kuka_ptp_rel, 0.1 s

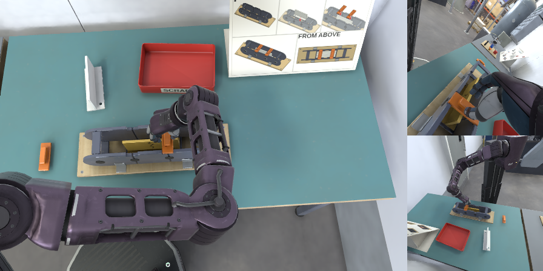R joints -62 39 53 96 104 -75 -95, 124 -457 143, 0 0 -100, 63 77 0, 26, tips 13 20 105, 20 58 105, 6 59 105, -8 34 56, -18 33 50. Torso joints 860. Base. Camera -172 -326 1006, 25 -23 -94, -68 -73 -1

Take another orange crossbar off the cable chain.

PTP_REL {A1 0.91, A2 -0.08, A3 -1.21, A4 -0.98, A5 -0.46, A6 0.41, A7 -0.74}
GRIP(24.1)
SET_thumb({thumb_x -0.1, thumb_y 2.5, thumb_z 0.0})
SET_index({index_x 0.0, index_y -2.4, index_z 0.0})
SET_middle({middle_x 0.0, middle_y -2.5, middle_z 0.0})
